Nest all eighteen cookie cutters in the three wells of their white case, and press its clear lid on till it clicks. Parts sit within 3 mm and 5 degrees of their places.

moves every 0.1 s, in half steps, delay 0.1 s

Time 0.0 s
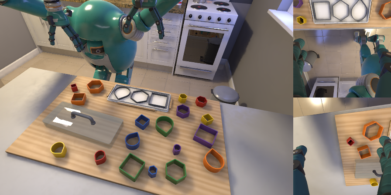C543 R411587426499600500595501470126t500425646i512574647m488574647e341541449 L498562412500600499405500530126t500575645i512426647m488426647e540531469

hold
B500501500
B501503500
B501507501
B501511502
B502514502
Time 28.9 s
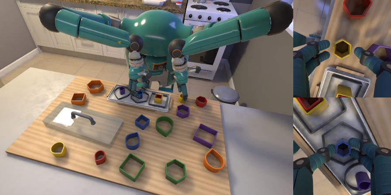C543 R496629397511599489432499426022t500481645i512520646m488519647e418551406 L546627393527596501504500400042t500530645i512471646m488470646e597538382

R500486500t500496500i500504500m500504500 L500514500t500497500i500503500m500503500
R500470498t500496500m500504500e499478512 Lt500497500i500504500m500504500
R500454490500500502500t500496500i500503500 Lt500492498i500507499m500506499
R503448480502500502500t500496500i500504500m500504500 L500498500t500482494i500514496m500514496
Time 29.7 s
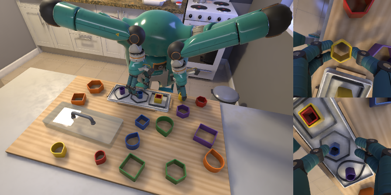C543 R497618387508599492434499425050t500466645i512533646m488533647e420547406 L546627393527596501503500400029t500523644i512476646m488476646e596538382

R511506380510492508500m500502500e564524461 L414454504500538498500t500488496i500511497e412464498
R509508394508494508500 L386470507500550498500t500489497m500509498e378470493
R505510424504494506500 L370486508500556500500t500490497i500509498m500508498e368486492
R504514454 L368498508500558502500t500491498i500508498m500507499e372502494
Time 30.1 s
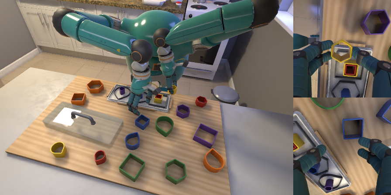C543 R500618362502600500438501421057t500462645i512537646m488537647e433553398 L528617394527596493476500403030t500523645i512476646m488476646e579531382

R501512478 L376504509502556502500t500492498i500507498m500506499e384512499
R500504492498500502500 L390506507502550502500t500493498m500505499e404514506
L420510504500536502500t500494498i500505499m500504499e430516505
L452512502500522502500t500495498m500503499
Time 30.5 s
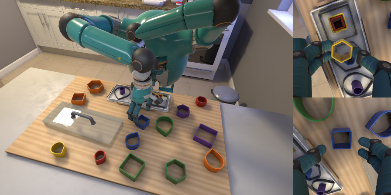C543 R500620356500600500439500420057t500462645i512537646m488537647e437555396 L501617395522596484439501420031t500524645i512476646m488476646e553533382

L478508499500510502500t500495499i500504499
hold
Lt500494498i500505499m500504499
hold
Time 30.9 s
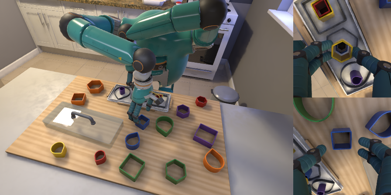C543 R500620356500600500439500420057t500462645i512537646m488537647e437555396 L495619396520596481432500427031t500524645i512476646m488476646e548535382

Lt500494498
L500504500502500502500
L498508500t500493498
L498516500502500502500i500506498m500505499
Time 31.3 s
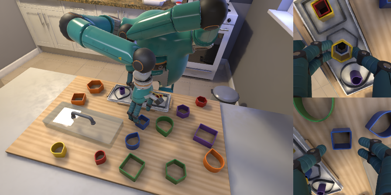C543 R500620356500600500439500420057t500462645i512537646m488537647e437555396 L495619396520596482432500427031t500524645i512476646m488476646e548535381

L500524500
L500532500
L500534500i500506499
L500530500
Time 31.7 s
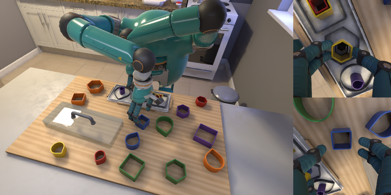C543 R500620356500600500439500420057t500462645i512537646m488537647e437555396 L495624396519597483432500427031t500524645i512476646m488476646e547537380

Rm500499500 L500522500t500494499i500505499m500504499
R500510500 Lt500498500i500502500m500501500
R500520500 L500502500t500501500i500499500m500499500
R500532500t500505500i500496500m500496500 Lt500502500i500498500m500498500
